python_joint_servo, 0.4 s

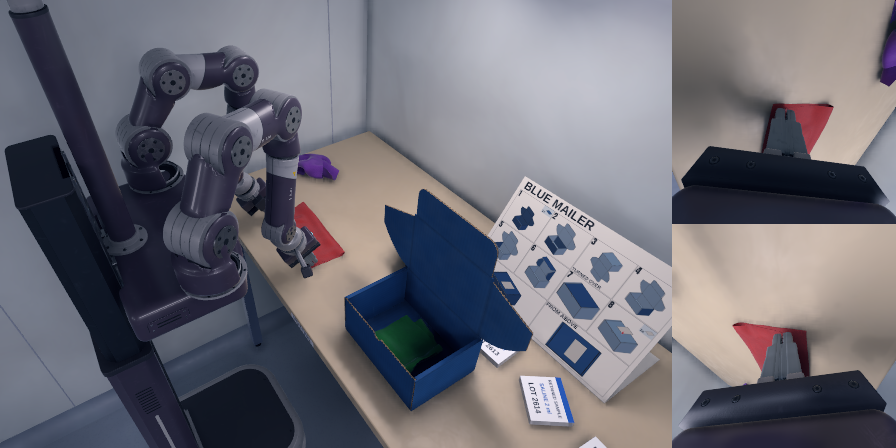R joints -29 33 53 109 2 -44 -63, 347 -37 25, 44 22 -87, -90 5 -44, 2. L joints 1 32 55 114 0 -51 -91, 350 193 23, 49 0 -87, 87 -1 49, 2. Torso joints 805. Base. Camera -64 -870 951, 38 65 -66, 85 -53 -3
right.servo_j([-0.500, 0.571, 0.917, 1.904, 0.027, -0.769, -1.094])
right.gripper.move(0.002)
left.servo_j([0.016, 0.565, 0.966, 1.981, -0.006, -0.883, -1.586])
left.gripper.move(0.002)
torso.move(0.805)
base.move(0.000, 0.000, 0.000)

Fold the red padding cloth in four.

right.servo_j([-0.506, 0.572, 0.924, 1.904, 0.034, -0.786, -1.096])
right.gripper.move(0.013)
left.servo_j([0.023, 0.566, 0.971, 1.980, -0.017, -0.894, -1.583])
left.gripper.move(0.013)
